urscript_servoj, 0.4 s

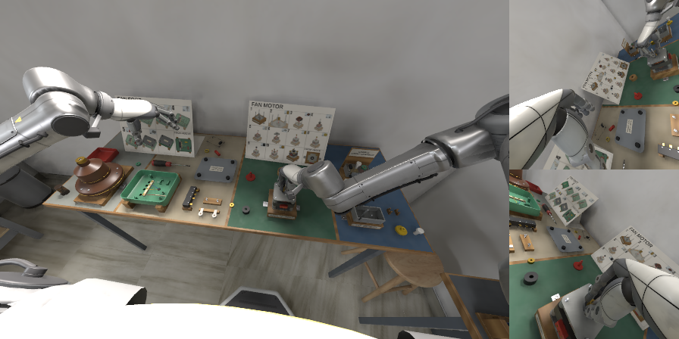R joints 87 50 -121 129 10 -52 109, 522 -55 138, 5 3 -100, 87 50 6, 6, tips 16 36 134, 25 56 135, 7 62 135, -11 46 60. L joints 9 81 4 133 77 -61 1, 541 385 339, 26 8 -96, -71 69 -14, 104, tips 9 10 133, 25 -112 135, 7 -113 135, -11 -113 131. Torso joints 787. Base. Head 7 49. Camera 132 12 682, 65 8 -75, 13 -99 0
servoj([1.5232, 0.8660, -2.1038, 2.2589, 0.1662, -0.9120, 1.9007]) # right
rq_move(239) # right
set_thumb([0.016, 0.036, 0.134]) # right
set_index([0.025, 0.056, 0.135]) # right
set_middle([0.007, 0.062, 0.135]) # right
set_ring([-0.011, 0.046, 0.060]) # right
servoj([0.1590, 1.4079, 0.0641, 2.3214, 1.3435, -1.0571, 0.0103]) # left
rq_move(0) # left
set_thumb([0.009, 0.010, 0.133]) # left
set_index([0.025, -0.112, 0.135]) # left
set_middle([0.007, -0.113, 0.135]) # left
set_ring([-0.011, -0.113, 0.131]) # left
set_torso([0.787])
set_base([0.000, 0.000, 0.0000])
set_head([0.1290, 0.8498])

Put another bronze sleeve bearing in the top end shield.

rq_move(234) # right
set_thumb([0.016, 0.035, 0.134]) # right
set_index([0.025, 0.057, 0.135]) # right
set_base([0.000, 0.000, -0.0001])
